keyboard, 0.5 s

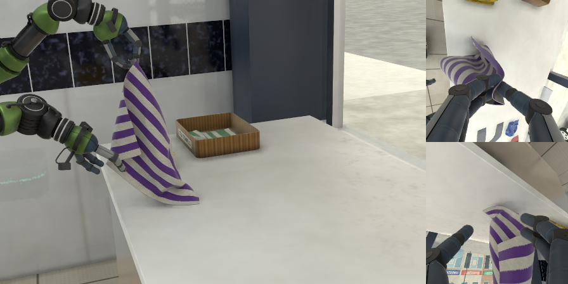R -292 467 1301, 44 77 46, -82 13 56, 69, tips 0 -44 146, 12 42 147, -12 42 147. L -230 232 1463, 42 90 13, 85 -44 29, 0, tips 0 7 145, 12 -3 146, -12 -5 147. Base. Camera 644, -2 30 95, 100 5 0

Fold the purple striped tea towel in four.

R> d11 r7 w11 i4 q13 j2 L> f1 i1 e2 j1
